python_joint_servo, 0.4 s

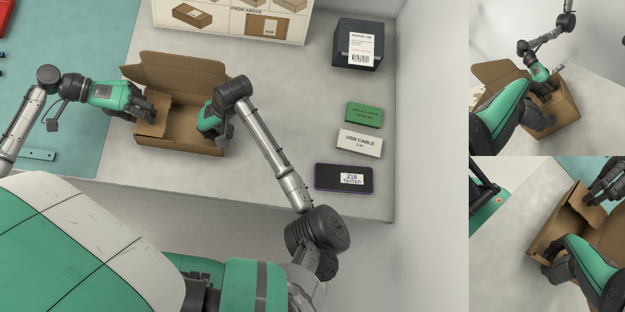R joints 41 24 -47 86 50 -88 -49, 467 -113 820, 2 -41 -91, 3 91 -41, 6, tips 15 37 122, 21 57 122, 6 59 121, -11 44 57, -22 42 51. L joints 26 25 -20 76 98 -79 -86, 466 90 861, 1 -54 -84, 1 84 -54, 35, tips 15 -22 125, 24 -72 125, 6 -72 125, -10 -40 66, -21 -39 60. Torso joints 306. Base. Camera 49 -169 1829, 34 2 -94, 14 -99 3
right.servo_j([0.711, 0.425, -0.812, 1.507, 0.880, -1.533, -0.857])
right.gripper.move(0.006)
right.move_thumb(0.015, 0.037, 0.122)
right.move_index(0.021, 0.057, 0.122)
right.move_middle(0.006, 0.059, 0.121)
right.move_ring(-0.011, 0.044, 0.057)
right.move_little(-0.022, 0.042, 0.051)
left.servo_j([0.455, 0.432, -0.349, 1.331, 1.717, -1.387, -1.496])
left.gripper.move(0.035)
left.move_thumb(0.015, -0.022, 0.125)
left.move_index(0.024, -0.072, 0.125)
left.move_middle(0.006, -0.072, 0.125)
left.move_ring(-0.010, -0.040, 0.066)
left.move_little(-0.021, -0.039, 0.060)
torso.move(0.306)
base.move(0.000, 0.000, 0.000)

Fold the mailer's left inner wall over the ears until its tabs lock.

right.servo_j([0.716, 0.417, -0.825, 1.495, 0.866, -1.537, -0.852])
right.gripper.move(0.000)
right.move_thumb(0.018, 0.062, 0.110)
right.move_index(0.021, 0.050, 0.120)
right.move_middle(0.005, 0.048, 0.115)
right.move_ring(-0.011, 0.044, 0.056)
right.move_little(-0.021, 0.041, 0.051)
left.servo_j([0.455, 0.373, -0.315, 1.150, 1.789, -1.425, -1.670])
left.gripper.move(0.034)
left.move_thumb(0.015, -0.023, 0.125)
left.move_index(0.023, -0.072, 0.125)
left.move_middle(0.007, -0.072, 0.125)
left.move_ring(-0.010, -0.040, 0.065)
